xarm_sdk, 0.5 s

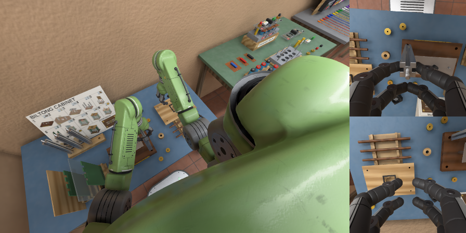R 474 -250 1057, 0 0 -100, 7 100 0, 15, tips 18 -16 147, 18 15 146, -18 15 146, -18 -15 146. L 386 -40 1012, 0 1 -100, -1 100 1, 16, tips 18 16 145, 18 -16 145, -18 -5 141, -18 5 141. Base. Camera 87 -37 1674, 39 -26 -88, -56 -83 0
right.set_servo_cartesian([474.2, -250.0, 1056.7, -179.8, -0.1, 176.2])
right.set_gripper_position(101)
right.move_thumb(18.3, -15.5, 146.5)
right.move_index(18.4, 15.4, 146.2)
right.move_middle(-18.4, 15.4, 146.2)
right.move_ring(-18.4, -15.0, 146.4)
left.set_servo_cartesian([385.6, -40.3, 1011.9, 179.5, 0.0, -179.6])
left.set_gripper_position(106)
left.move_thumb(18.4, 15.6, 145.2)
left.move_index(18.4, -16.2, 145.1)
left.move_middle(-18.4, -4.7, 141.1)
left.move_ring(-18.4, 4.7, 141.1)
base.move(0.0, 0.0, 0.0)

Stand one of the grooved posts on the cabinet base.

right.set_servo_cartesian([474.1, -250.0, 1056.7, -179.8, -0.1, 176.2])
right.set_gripper_position(99)
right.move_thumb(18.3, -14.8, 146.9)
right.move_index(18.4, 15.5, 146.2)
right.move_middle(-18.4, 15.7, 146.3)
right.move_ring(-18.4, -15.4, 146.5)
left.set_servo_cartesian([384.4, -40.7, 1010.3, 179.5, -0.1, -179.6])
left.set_gripper_position(5)
left.move_thumb(18.4, -14.7, 128.5)
left.move_index(18.4, 26.0, 118.1)
left.move_middle(-18.4, 24.2, 121.3)
left.move_ring(-18.4, -24.2, 121.3)
